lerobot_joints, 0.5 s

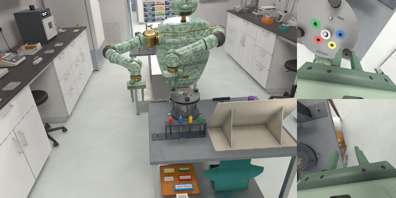R joints 80 69 -79 111 102 -93 71, 480 -348 146, 20 0 -98, 0 -100 0, 50. L joints 108 -12 -107 75 130 -89 119, 429 -125 175, 0 0 -100, 16 -99 0, 25. Torso joints 311. Base. Camera 1685 -284 821, -87 0 -49, 4 100 -7
{"right_j1.pos": 80.1, "right_j2.pos": 68.6, "right_j3.pos": -79.4, "right_j4.pos": 111.4, "right_j5.pos": 101.5, "right_j6.pos": -93.1, "right_j7.pos": 71.2, "right_grip.pos": 45, "left_j1.pos": 107.8, "left_j2.pos": -11.8, "left_j3.pos": -106.7, "left_j4.pos": 75.0, "left_j5.pos": 130.3, "left_j6.pos": -88.9, "left_j7.pos": 118.6, "left_grip.pos": 23, "t1.pos": 310.9, "forward.pos": 0.0, "left.pos": 0.0, "turn_left.pos": 0.0}

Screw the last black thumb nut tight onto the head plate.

{"right_j1.pos": 80.1, "right_j2.pos": 68.6, "right_j3.pos": -79.4, "right_j4.pos": 111.4, "right_j5.pos": 101.5, "right_j6.pos": -93.1, "right_j7.pos": 71.3, "right_grip.pos": 45, "left_j1.pos": 107.1, "left_j2.pos": -12.2, "left_j3.pos": -107.2, "left_j4.pos": 74.8, "left_j5.pos": 129.4, "left_j6.pos": -88.3, "left_j7.pos": 118.7, "left_grip.pos": 0, "t1.pos": 310.9, "forward.pos": 0.0, "left.pos": -0.1, "turn_left.pos": 0.0}
